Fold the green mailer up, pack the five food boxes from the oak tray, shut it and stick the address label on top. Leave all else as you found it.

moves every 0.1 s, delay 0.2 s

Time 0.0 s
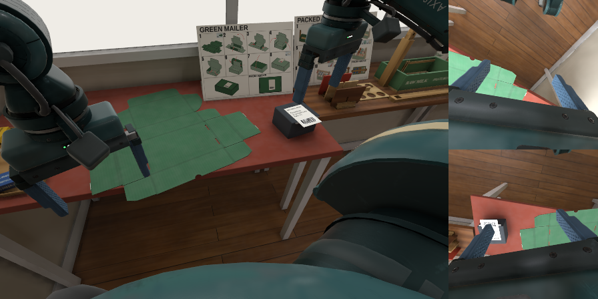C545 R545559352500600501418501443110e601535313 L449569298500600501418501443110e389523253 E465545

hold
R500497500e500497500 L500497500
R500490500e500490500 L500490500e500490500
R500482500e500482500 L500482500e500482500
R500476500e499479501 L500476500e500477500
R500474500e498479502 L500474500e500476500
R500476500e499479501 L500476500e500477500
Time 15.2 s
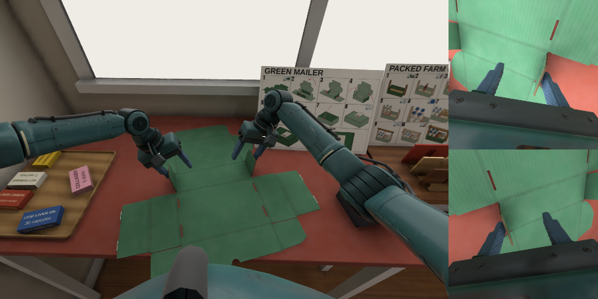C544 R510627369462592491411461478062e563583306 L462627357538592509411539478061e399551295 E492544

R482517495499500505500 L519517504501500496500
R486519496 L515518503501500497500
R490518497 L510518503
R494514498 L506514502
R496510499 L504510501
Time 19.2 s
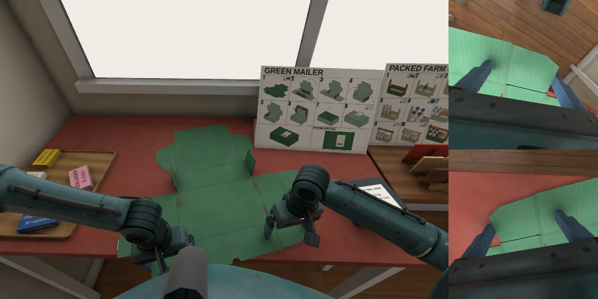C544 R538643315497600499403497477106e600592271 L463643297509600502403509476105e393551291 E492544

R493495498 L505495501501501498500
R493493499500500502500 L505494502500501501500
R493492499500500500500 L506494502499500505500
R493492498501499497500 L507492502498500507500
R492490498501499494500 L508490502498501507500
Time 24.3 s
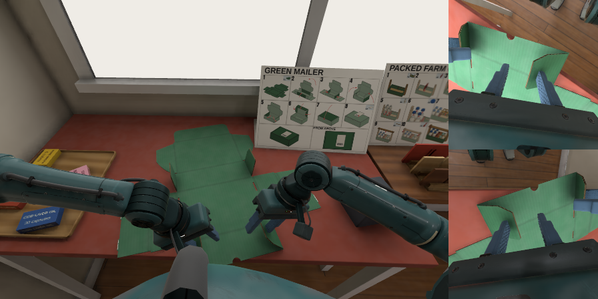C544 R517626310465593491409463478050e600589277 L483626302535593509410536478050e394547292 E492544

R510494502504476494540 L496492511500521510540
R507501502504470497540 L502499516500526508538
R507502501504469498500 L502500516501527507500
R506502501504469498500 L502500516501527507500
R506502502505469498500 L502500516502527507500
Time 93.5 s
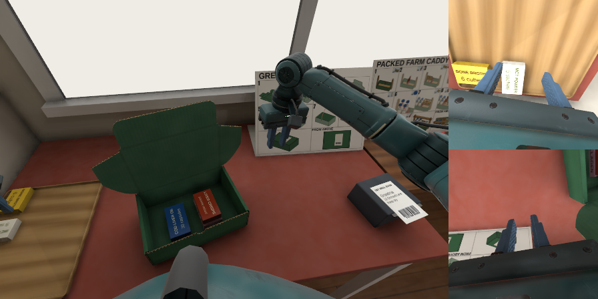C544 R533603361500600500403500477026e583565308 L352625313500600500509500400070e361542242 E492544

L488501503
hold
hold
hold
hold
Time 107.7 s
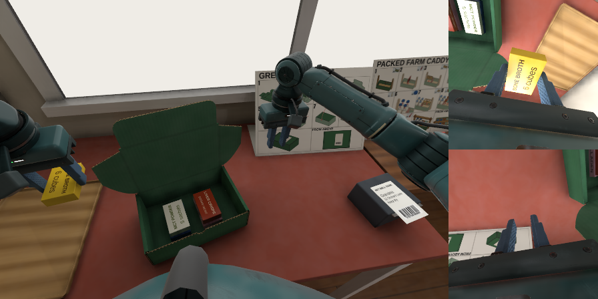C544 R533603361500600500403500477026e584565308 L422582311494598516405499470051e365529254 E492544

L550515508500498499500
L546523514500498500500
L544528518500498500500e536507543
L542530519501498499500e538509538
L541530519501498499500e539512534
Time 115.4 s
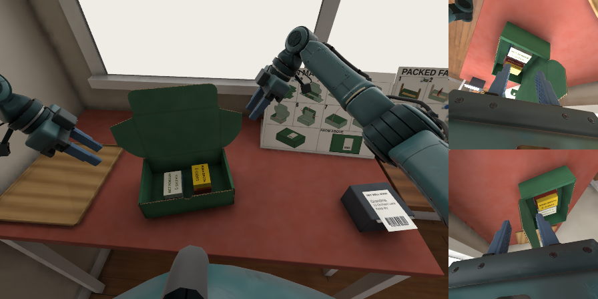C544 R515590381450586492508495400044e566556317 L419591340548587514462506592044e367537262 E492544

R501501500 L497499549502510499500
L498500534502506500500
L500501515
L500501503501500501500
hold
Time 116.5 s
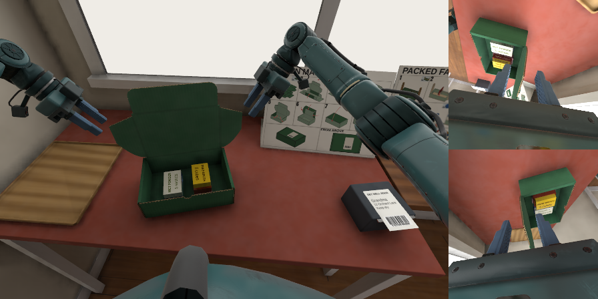C544 R514588383448585489518498402044e564555318 L412588364552585508482502598044e383538284 E492544

hold
hold
R493511498500501500494 L507511502500501500494
R486523496 L513522503
R483528496500501500500 L516527503500501500500
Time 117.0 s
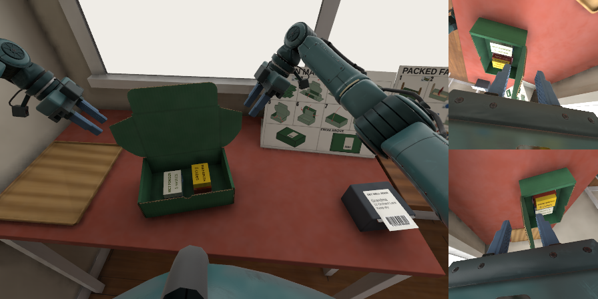C544 R514588383448585489518498402044e563554318 L412589364552585508482502598044e384538285 E492544

R485523497500501500486 L514523503500500500486
R490516498 L510515501
R495509499 L505508501
hold
hold
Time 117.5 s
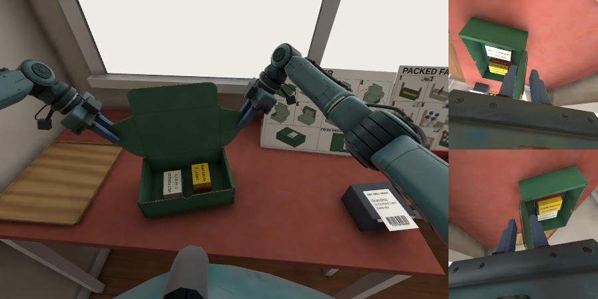C544 R507600381448585489517498401024e561561317 L419599365552585507483502598024e386544287 E492544

R500500500 L500500500
R500500500501500500476 L500500500500500500476
hold
R500500500
hold
L500501500
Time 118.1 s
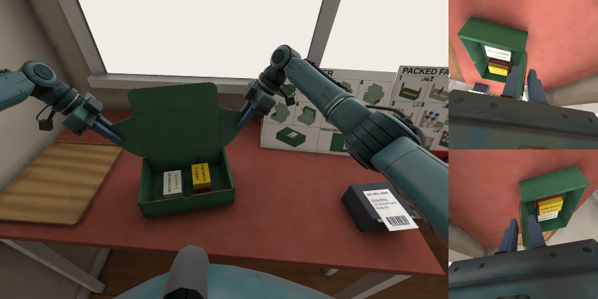C544 R507600381448585490517498401015e561561317 L419600365552585507483502598012e387544287 E492544

hold
hold
hold
R500501496499507500500 L501501496500493500500
R500501492500516500500e528514490 L502501492500484500500e477492480
R500501487501524500500 L504501487502476501500
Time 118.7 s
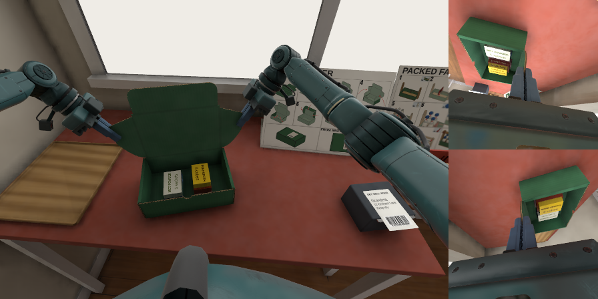C544 R507600381448585490517499401002e561561317 L419600366552585508483502598002e386544287 E492544

R499502483502528501500 L506502484503472501500
R498502481503530501500 L508503483504470501500
R496503482503530502500 L509503484504470500500
R495503484503528502500 L510504486503471500500e489485482
R494503485502527502500 L510504488503473499500e495484490
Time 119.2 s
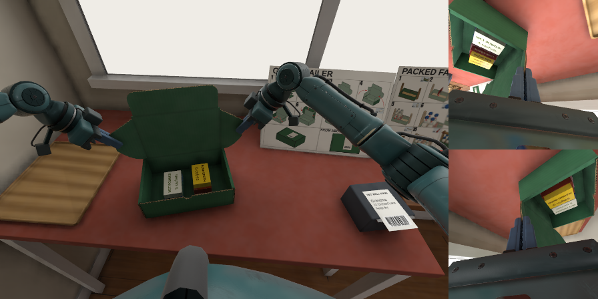C544 R507601374449584519470504405002e579571308 L422600359541584535440496580002e373539272 E492544

R493504487502526503500 L511504489503474499500e498495496
R492504488502527503500 L513505490503474499500e498511498
R491504489502528503500 L513505491503473498500e500520503
R490504489502529504500e492510499 L514505493504472497500e505519510
R489505490502529505500e478518498 L515505495504471497500e511515518
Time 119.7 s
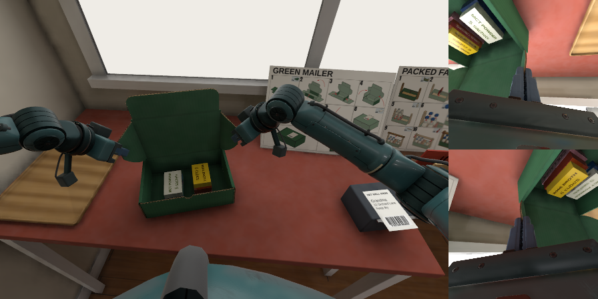C544 R503601366461579548428507431002e585578301 L428601353520579558409493540002e369536266 E492544

R488505491502530505500 L515505496504470496500e515514523
R487504493502530506500 L515505498504470496500e521515528
R487504495502530506500 L515504500504470496500e525514531
R491508494507523507500 L512508498509477497500e521517523
R498514490516512507500 L507514492518488500500e510523508
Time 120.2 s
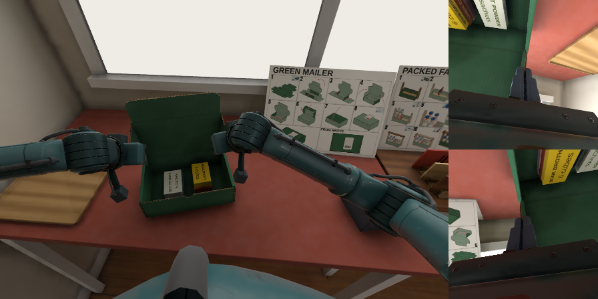C544 R498603362482573566404502471002e574587300 L435602350494574567400498493002e375545275 E492544

R502519487522504506500 L503519487523497503500
R503520487524501505500 L501521487524499505500
R503520489523500504500 L501521489523500505500
R503519492521499503500 L500520492521501504500
R503516494518499502500e509508483 L499517494518501504500e508522498
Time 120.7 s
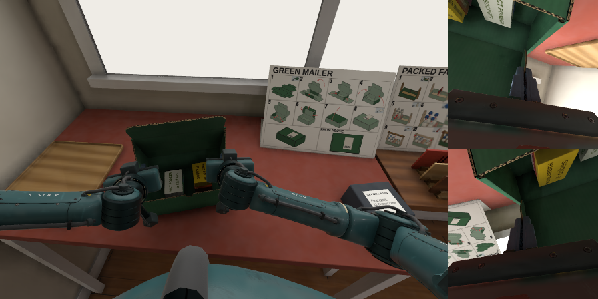C544 R496611356489544589401494491002e573597291 L439610345479545587404505474002e382557280 E492544

R502513496514499501500 L498514495514501504500
R502508498509499501500 L499510497509501503500
R501504499
R501500500501500500500 L499502499501500500500
R500500500
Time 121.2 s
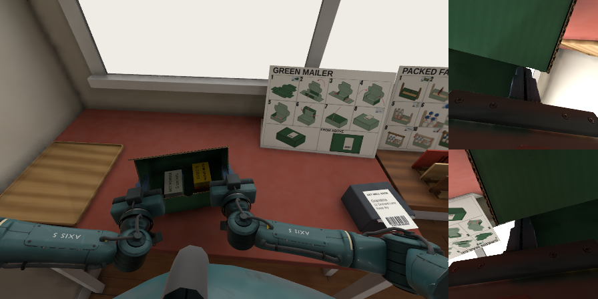C544 R497617353486520597401495487002e577601282 L439617343479520596403505478002e386569279 E492544

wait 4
R500499500
hold
hold
R500499500500500501514
hold
hold
hold
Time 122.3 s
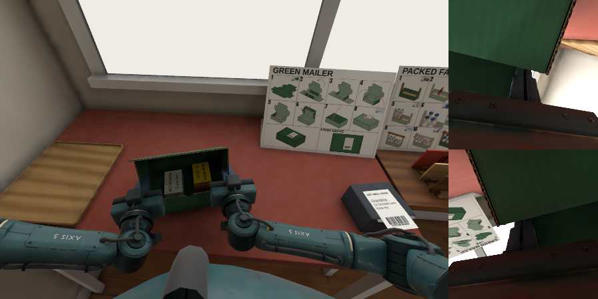C544 R497618353486519597401495487003e577602282 L439617343479519596403505478002e386569279 E492544

R502498488
R506494467
R518489461498497496500e527495487
R532483474495491489500e546476497
R533476492493486482500e551460509
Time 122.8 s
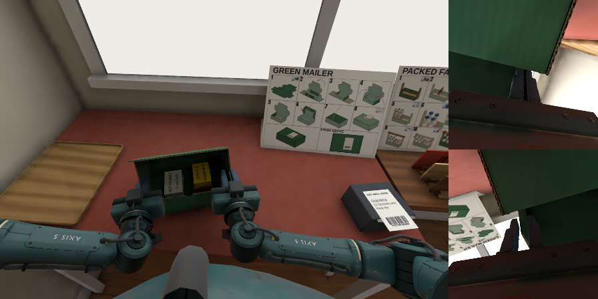C544 R498616345485519597401495486016e579602279 L439617343479519596403505478002e386569279 E492544

R519469501491481477500
R506463504490479474500
R501461504490478473500
R501462504490478473500
R501462504489478473500
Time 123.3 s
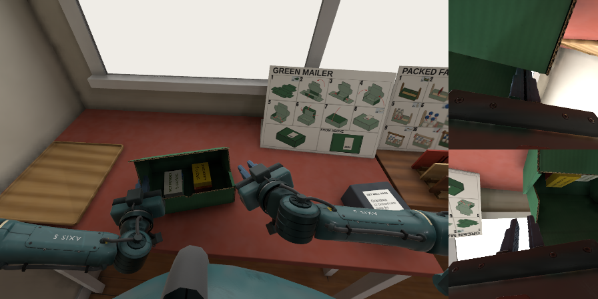C544 R509601341470541586413525457016e599584284 L439617343479519596403504478002e386569279 E492544

R498464502489478473524
R492467500489478473500
R485473498488478473500
R480476497488478473500e463464536
R471484498489479474513e450467536
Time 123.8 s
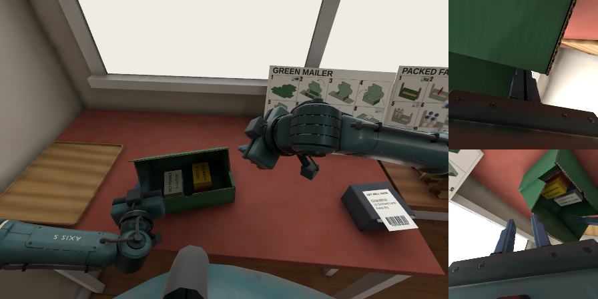C544 R507582343468571562455547424033e599561300 L438617343479519596403504478002e386569279 E492544

R461494501490480476500
R453503505491482477500
R450507508492483479500
R460510505494487484512
R480512499
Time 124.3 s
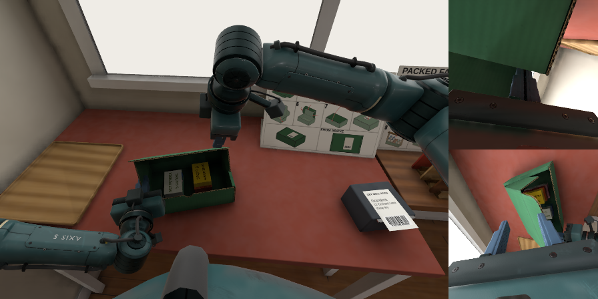C544 R488577343487591538505539408051e572546317 L439617343479519596403504478002e386569279 E492544

R497515493499499498504
R503519490
R503522491499500500500
R502524493
R501526497498500500503
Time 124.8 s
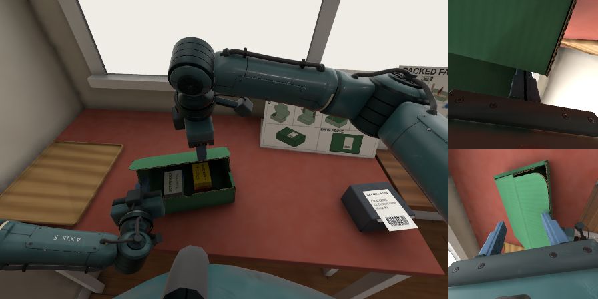C544 R481584341494594533517533407063e557545320 L439617343479518596403504478002e386569279 E492544

R501527502
R500526506
R499524510
R498521513503500501496
R498518516
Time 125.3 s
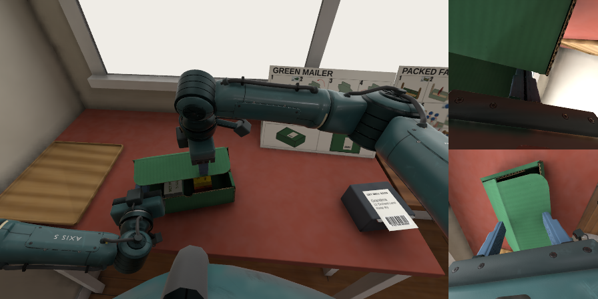C544 R481596341494595530518531406066e558552319 L438617343479519596403504478002e386569279 E492544

R497516518504501501500
R497513517505501501500
R497509517505501502497
R497503517505500502500
R498501516505500502500
